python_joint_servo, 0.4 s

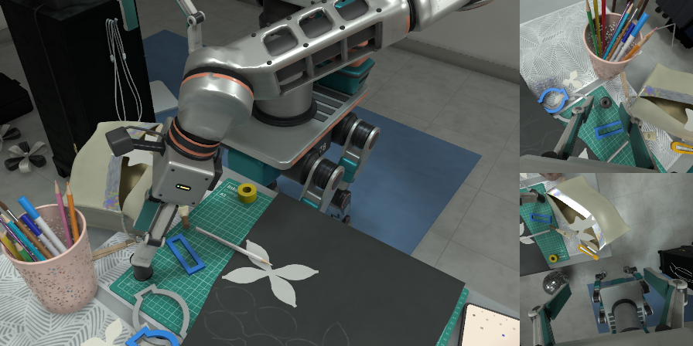R joints 131 6 -92 93 -101 109 -128, 493 41 224, 0 0 -100, 0 -100 0, 144. L joints -53 142 55 83 129 -52 1, 761 245 86, 32 -32 -89, -71 -70 0, 56. Torso joints 162. Camera 1041 653 619, -61 -44 -66, -59 81 0
right.servo_j([2.278, 0.097, -1.604, 1.621, -1.770, 1.894, -2.234])
right.gripper.move(0.144)
left.servo_j([-0.923, 2.475, 0.960, 1.440, 2.247, -0.906, 0.025])
left.gripper.move(0.056)
torso.move(0.162)

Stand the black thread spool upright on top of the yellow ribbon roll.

right.servo_j([2.278, 0.097, -1.604, 1.620, -1.770, 1.894, -2.234])
left.servo_j([-0.939, 2.481, 0.959, 1.431, 2.242, -0.895, 0.017])
